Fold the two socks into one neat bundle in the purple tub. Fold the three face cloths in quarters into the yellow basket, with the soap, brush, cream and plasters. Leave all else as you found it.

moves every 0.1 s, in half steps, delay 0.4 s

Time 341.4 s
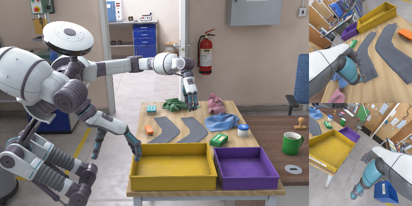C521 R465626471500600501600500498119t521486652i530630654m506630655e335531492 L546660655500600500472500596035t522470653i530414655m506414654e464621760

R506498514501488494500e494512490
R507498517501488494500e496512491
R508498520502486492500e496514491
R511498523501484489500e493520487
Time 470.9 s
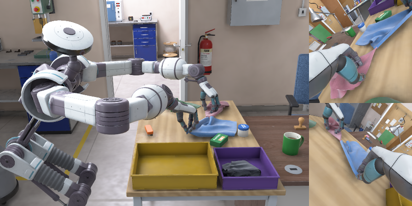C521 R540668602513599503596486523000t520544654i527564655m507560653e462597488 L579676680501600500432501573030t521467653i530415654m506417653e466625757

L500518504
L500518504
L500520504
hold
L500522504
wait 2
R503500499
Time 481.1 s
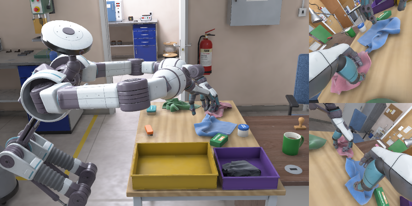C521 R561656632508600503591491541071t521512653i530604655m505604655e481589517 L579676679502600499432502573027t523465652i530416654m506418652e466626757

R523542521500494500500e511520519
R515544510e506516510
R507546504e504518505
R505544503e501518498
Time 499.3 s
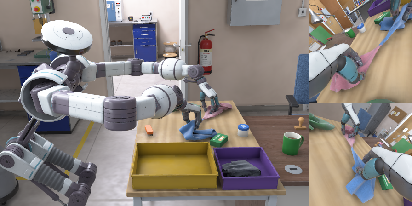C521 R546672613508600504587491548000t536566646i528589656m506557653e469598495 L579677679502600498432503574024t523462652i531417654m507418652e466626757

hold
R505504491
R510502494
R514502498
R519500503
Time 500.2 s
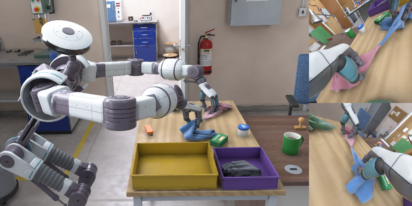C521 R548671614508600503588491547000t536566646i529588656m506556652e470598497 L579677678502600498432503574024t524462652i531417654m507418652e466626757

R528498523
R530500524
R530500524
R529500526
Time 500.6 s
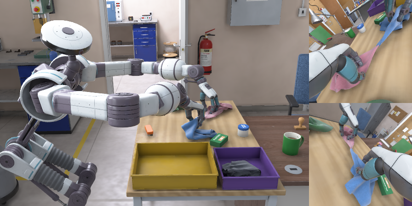C521 R551670617508600503588492547000t536565647i529586656m506556652e473597501 L579677678502600499432503574024t524462652i530417654m507418652e466626757

R529498526
R529500526
R528500525e513494522
R526502520e511494519
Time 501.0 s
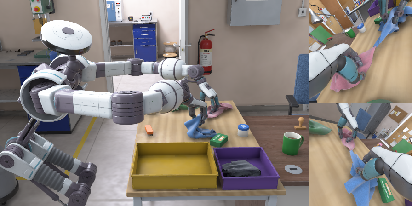C521 R556668622508600503588492547000t535564647i528585656m506556652e476597506 L579677678502600499432503573024t524462652i530417654m507418652e466626757

R522502518e507496513
R518504514e507498513
R513506509
hold
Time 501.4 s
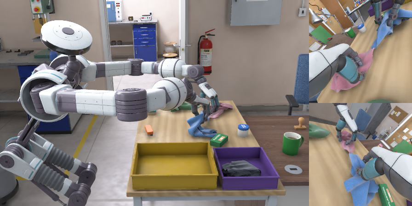C521 R560667626508600504588492548000t535564647i528585656m506556652e479596511 L579677679502600499432503573024t524462652i530417654m507418652e466626757

hold
R507508504500498500500
hold
hold
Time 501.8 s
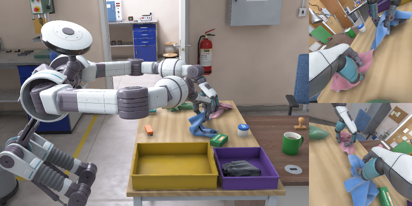C521 R561666627508600504588491547000t535564647i528585656m506556652e480595512 L579677679503600499432503573024t524462652i530417654m507418652e466627757

R506508501
hold
R509504505 L503548515
R516496508 L503538515
R523486512 L504522518
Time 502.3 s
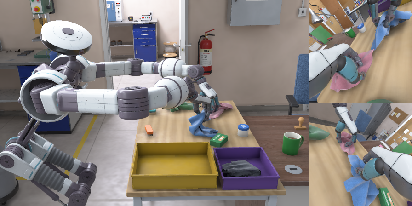C521 R561666627508600504587491548000t535564647i528585656m506556652e480596512 L579677679503600499432503573024t524462652i530417654m507418652e466627757

R528476516 L502504519
R529472517 L500486518
R532472516e511486526 L498466517
R536478514500502500500e512486529 L495452518501496503500
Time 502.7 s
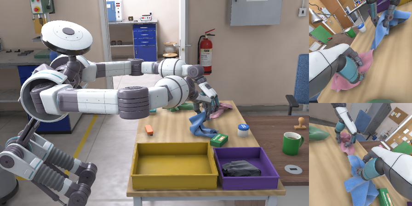C521 R563665628508600504587491548000t535564647i528585656m506556652e480595513 L579676680502600499432502573026t523464652i530416654m506418652e465626758

R536488514501504498500e512490529 L491448518502490501500t500503501m500498501
R537498510501506498500 L483456520502484501500
R537502510500506500500 L474460525501482503500t500502500
R540502509500506500500 L465462529501480503500
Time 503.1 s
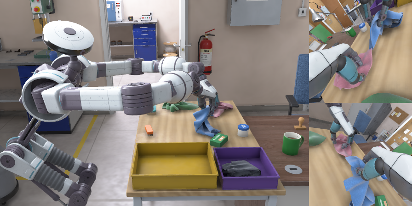C521 R570659632507600504587492548000t535564647i528585656m506556652e483592519 L579670683500600500431500572031t522467653i530415655m506416654e465623759

R538500508500506500500 L459464533499480502500e459474540
R537500507501508498500 L457466532499480502500
R535500507501508498500 L455466531501482503500
R532508507 L454470528501480503500
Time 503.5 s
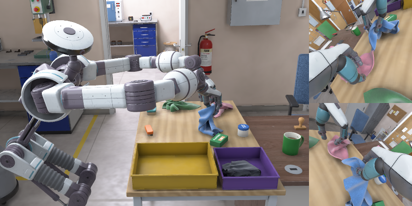C521 R579659634507600504590492544000t535564647i529585656m506556652e485593524 L573661689499600501421499562035t522469653i530415655m506414655e460619764

R531520505500502500500 L456472529501478503500
R527534505500502500500e508514520 L458476526499478502500
R522542505e510518521 L460480520500480500500
R516544504e508522515 L467486517500484500500
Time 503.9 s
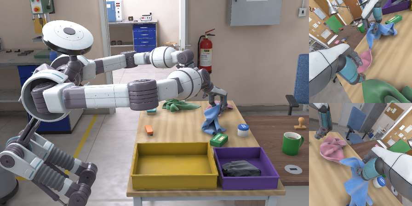C521 R586659635507600504591492540000t535564647i529585656m506556652e488594530 L563654695498600501413498550035t522469653i530415655m506414655e451614772

R511540501e506522510 L473490513500488500500
R506528501 L483494507499492502500
R504514500
hold
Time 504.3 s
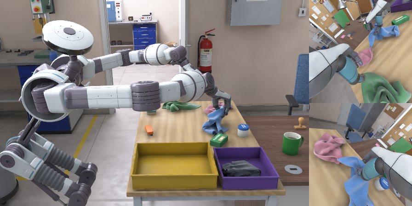C521 R590668636507600504592492539000t535564647i529585656m506556652e490598534 L556650699498600500408498538035t522469653i530415655m506414655e443612778

R500500500 L500500500
hold
hold
hold
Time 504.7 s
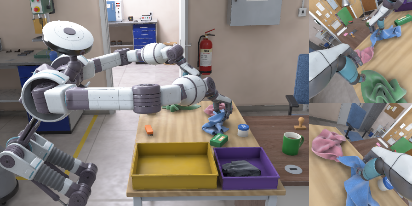C521 R590670636508600504592492539000t535564647i529585656m506556652e490600535 L554649700497600500407498536035t522469653i530415655m506414655e442612779

R496498498
R495498497
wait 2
R499500502
hold
Rt490507497i501477493m501497498
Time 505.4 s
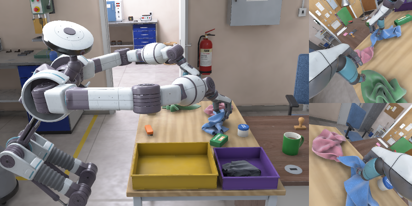C521 R590670636508600504592492539000t535564647i529585656m506556652e490600534 L554649700497600500407498536035t522469653i530415655m506414655e442612779

Rt488494502i501486496m500508501
Rt487474505i501499498m500520502
Rt487469506i501506499m499532502
Rt488465504i501510500m500528502
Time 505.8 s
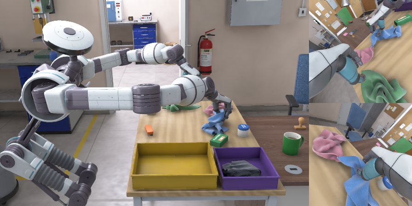C521 R590670636508600504592492539000t535564647i529584656m506556652e490600534 L554649700497600500407498536035t522469653i530415655m506414655e442612779

Rt494476501m500519500
Rt498490500i500503500m500506500
Rt500499500m500501500
hold
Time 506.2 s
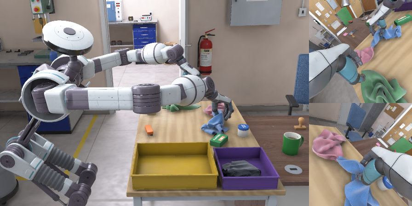C521 R590670636508600504592492539039t522529653i530590655m506588655e490600534 L554649700497600500407498536035t522469653i530415655m506414655e442612779

Rt501502500m500499500
hold
hold
hold
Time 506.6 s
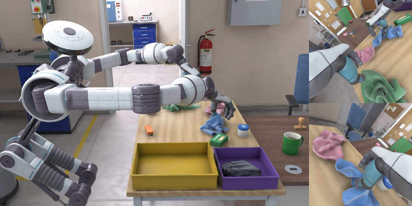C521 R590670636508600504592492539046t521524653i530591654m506591654e490600534 L554649700497600500407498536035t522469653i530415655m506414655e442612779

hold
R500498500
R500492500
R500486500
R500484500
R500484500
R500482500
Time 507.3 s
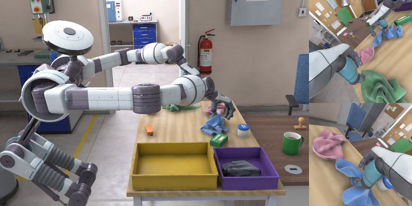C521 R590669636508600504592492539046t521525653i530591654m506591654e490600534 L554649700497600500407498536035t522469653i530415655m506414655e442612779

R500484500
hold
R500498500
hold
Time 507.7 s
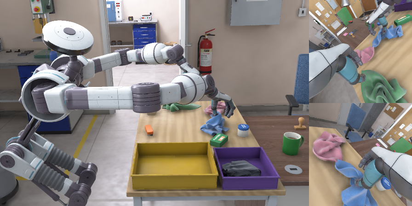C521 R590666636508600504592492539046t521525653i530591654m506591654e490598534 L554649700497600500407498536035t522469653i530415655m506414655e442612779

hold
R498488499
R496474500e498482499
R491460500e496474495
R486456502e493472492
R479454503499496502500e492474489
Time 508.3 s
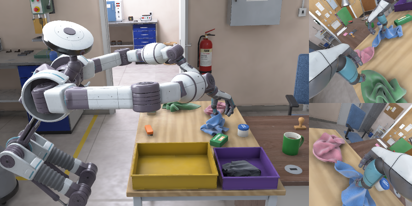C521 R590664636508600504592492539046t521525653i530591654m506591654e490597533 L554649700497600500407498536035t522469653i530415655m506414655e442612779

R470456502498492504500e491474487
R459460501497490505500
R450462501497490505500
R439468505497490505500
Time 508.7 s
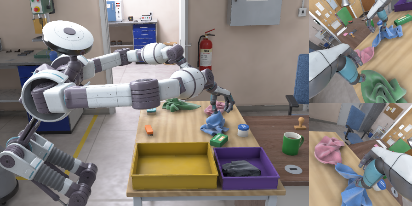C521 R587655636507600504591492540046t521525653i530591654m506591654e488592532 L554649700497600500407498536035t522469653i530415655m506414655e442612779

R432470506497490505500e484476474
R428472506497488505500e482472473
R425478507497488505500e482474473
R428488506497490505500
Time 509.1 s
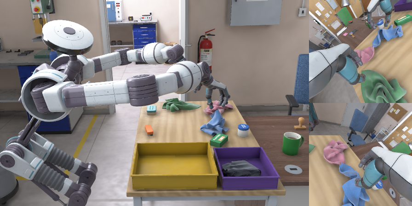C521 R578649637505600502589495546046t521525653i530591654m506591654e486588527 L554649700497600500407498536035t522469653i530415655m506414655e442612779

R431488508499490506500
R432500506497488505500
R435500505499488502500e486494475
R434502507499488502500e488492480
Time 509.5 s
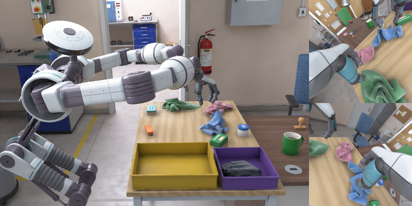C521 R563644638502600501585498553045t521525653i530591654m506591654e482583522 L554649700497600500407498536035t522469653i530415655m506414655e442611779

R434502507501488503500e486496475
R433504508501488503500e489500478
R433506508500488500500e490498484
R438508507499490502500e490496484
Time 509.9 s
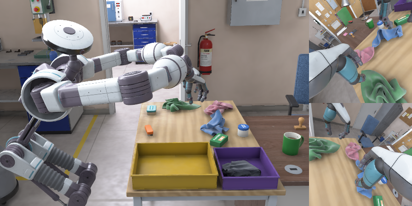C521 R548643639501600500580500560045t521525653i530591654m506591654e480582517 L554650700497600500407497536035t522469653i530415655m506414655e442612779

R445508506499492502500
R457508505501494503500
R469508504502494501500
R483504503
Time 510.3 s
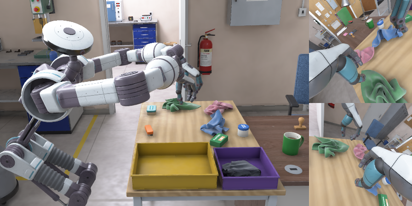C521 R536644640501600500575499566045t521525653i530591654m506591654e477581513 L554649700497600500407498536035t522469653i530415655m506414655e442612779

hold
R500498500499500502500
hold
hold
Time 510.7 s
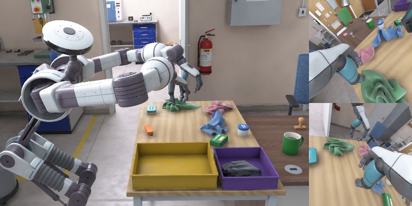C521 R527646641501600500572499569045t521525653i530591654m506591654e477582511 L554649700497600500407498536035t522469653i530415655m506414655e442612779

L490500506
L480498512500502500500
L467496521
L457494527501504498500
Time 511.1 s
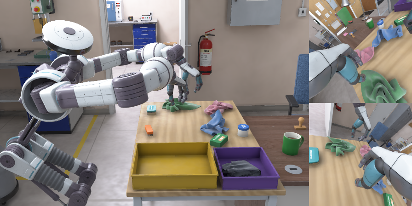C521 R527645641500600500572500569045t521525653i530591654m506591654e477582512 L554649700497600500407498536035t522469653i530415655m506414655e442612779

L447496534
L440496534500504500500
L437494535499504502500e435490530
L438494538500504500500e428488531
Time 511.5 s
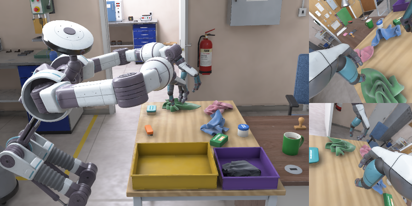C521 R527645641500600500572500569045t521525653i530591654m506591654e477582512 L549649703498600500407498537035t522469653i530415655m506414655e435612782

L440492539500504500500
L438494538500504500500
L438494538500504500500
L439496536500504500500
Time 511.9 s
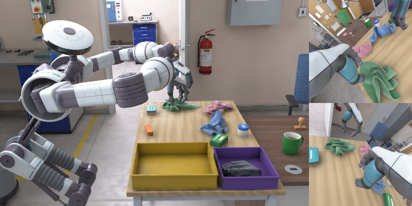C521 R527645641500600500572500569045t521525653i530591654m506591654e477582512 L537648710499600501408499539035t522469653i530415655m506414655e422610789

L444494534499504502500
L451494529499504502500
L463496524
L473498518500502500500
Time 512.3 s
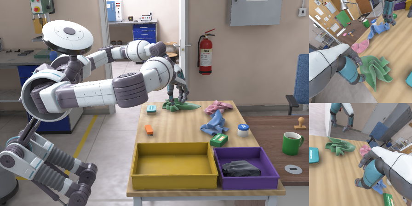C521 R527645641500600500572500569045t521525653i530591654m506591654e477582512 L523646719500600501409500542035t522469653i530415655m506414655e407609793

hold
L495500502
L500500500
hold
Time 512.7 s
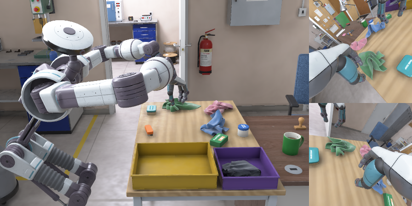C521 R527645641500600500572500569045t521525653i530591654m506591654e477582512 L516645724500600501410500544035t522469653i530415655m506414655e397609795

Rt500501500i500499500m500498500
Rm500499500 L501500498500496500500
Rt501508499i500495499m500498499 L504502497500490500500
R501502498t500502500i500498500m500498500 L505506496500482500500
R502502496t500504500i500497500m500498500 L505508496500478500500
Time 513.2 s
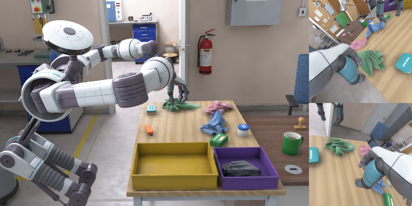C521 R527645641500600500572500569045t521525653i530591654m506591654e477582512 L514645724500600501410500544035t522469653i530415655m506414655e396609796

R502500492t500508499i500494500m500496500 L504510493500472500500
R500500491t500499500i500500501m500500501 L504512493500470500500
R501500489i500502500m500501500 L504516493500468500500
R502500487 L505518494500468500500
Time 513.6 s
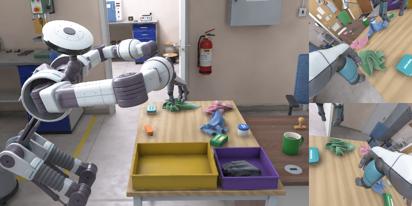C521 R527645641500600500572500569038t522529653i530588654m506589654e477582511 L515646724500600501407500536035t522469653i530415655m506414655e397609795

R504500484t500497501m500501500 L505518496501468498500
R503500481 L505518496501468498500
R503500481 L504522493500468500500
R502500479e490496488 L505524494500468500500
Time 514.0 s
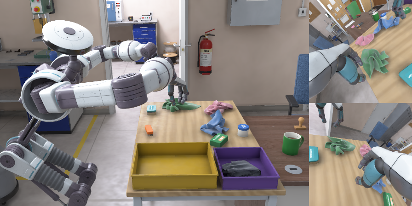C521 R528645639500600500572500569037t522530653i530587655m506588654e476583509 L516649722499600500401499515035t522469653i530415655m506414655e399609795

R503502477 L505524496500468500500
R503500477 L504524497500468500500
R503500477 L502526496502468501500e530504493
R504500475 L504528497502468501500e533502492
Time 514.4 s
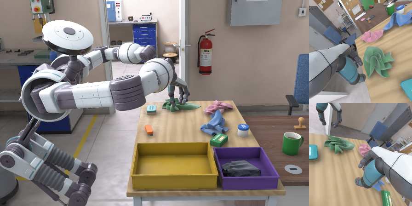C521 R528645635500600500572500569040t521528653i530588654m506589655e474583506 L517653721500600499400500492035t522469653i530415655m506414655e403611794

R504500475 L504526497501468498500
R505502473500502500500 L503528499500468500500
R505498473500512500500 L503530499502476501500
R504500471500522500500e487490486 L503532499502486501500
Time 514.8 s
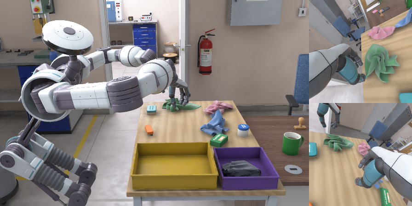C521 R529645631500600500572500569040t521528653i530588654m506589655e471584503 L517658721500600499405499470035t522469653i530415655m506414655e409612793

R507500465500528500500e485486486 L503534499502494501500
R507500461498532499500e484488483 L502536501500496500500
R506500462498530499500e486492484 L503538499500496500500
R506500467500526500500e488496487 L503534499500496500500
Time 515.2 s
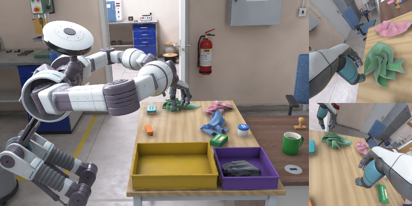C521 R530646624500600500577500563040t521528653i530588654m506589655e469584499 L518665720500600499413500451035t522469653i530415655m506414655e414613791

R506498471500520500500e490492493 L503526499
R505500478498514499500e494496495 L502520501500498500500
R501500489498508499500
hold
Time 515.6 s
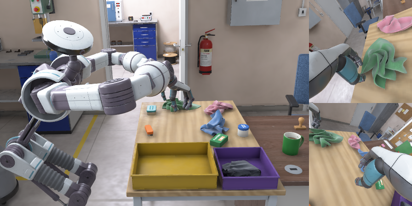C521 R531645618500600500588500548040t521528653i530588654m506589655e466582496 L519671720500600499414500449035t522469653i530415655m506414655e415615791

hold
hold
Lt500498500i500502500m500503500
Lt500495500i500506500m500506500
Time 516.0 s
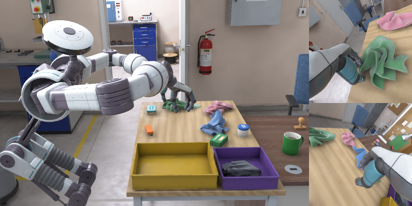C521 R532645614500600500592500540040t521528653i530588654m506589655e465582495 L519675720500600499415500448035t522469653i530415655m506414655e416616791

hold
Lt500496500i500506500m500506500
Lt500496500i500506500m500506500
Li500506500m500506500
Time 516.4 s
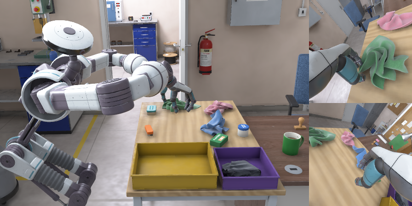C521 R532645614500600500592500540040t521528653i530588654m506589655e465582495 L519675720500600499415499448028t522467653i530418655m506418655e416616791

Lt500496500i500506500m500506500
Lt500496500i500506500m500506500
Lt500496500i500506500m500506500
Lt499496500i500506499m500506499
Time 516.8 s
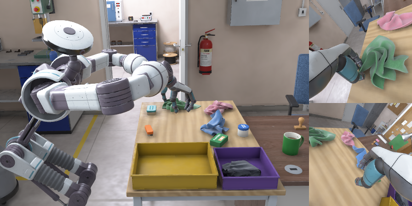C521 R532645614500600500592500540040t521528653i530588654m506589655e465582495 L519675720500600499415499448018t522463653i530424655m506424655e416615791

Lt499496500i500506499m500506499
Lt500495500i500506500m500506500
Lt500495500m500505500
Lt500494500i500506499m500505500
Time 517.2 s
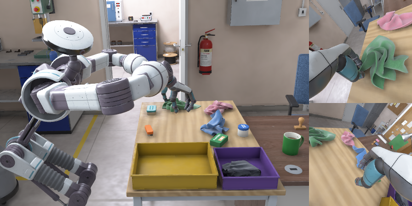C521 R532645614500600500592500540040t521528653i530588654m506589655e465582495 L519675720500600499415499448006t522458653i530432655m506432655e416615791

Lt500496499i500504499m500501499
Lt501486495i499511496m500505497
Lt503475491i499518493m501509495
Lt504467487i498523490m501512494
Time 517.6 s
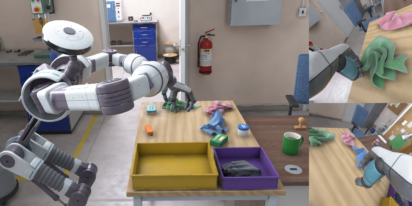C521 R532645614500600500592500540040t521528653i530588654m506589655e465582495 L519675720500600499415500448001t521457655i530435656m506437656e416615791

Lm501511495
hold
hold
hold
hold
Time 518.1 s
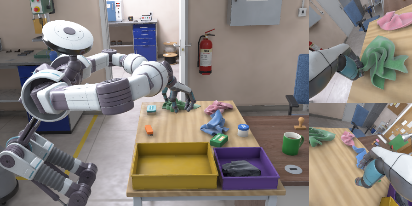C521 R532645614500600500592500540040t521528653i530588654m506589655e465582495 L519675720500600499415499448000t521455654i532437655m506438655e416615791

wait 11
R498500495 L500488500500502500500
R496500489 L501474498500506500500
R493500483 L505456496501510498500
R490500479 L506446492501514498500
R490500475 L507436490500516500500
R489500472 L510428489500518500500
R489500472 L512424486500520500500
R488500471e476498477 L513424484500520500500
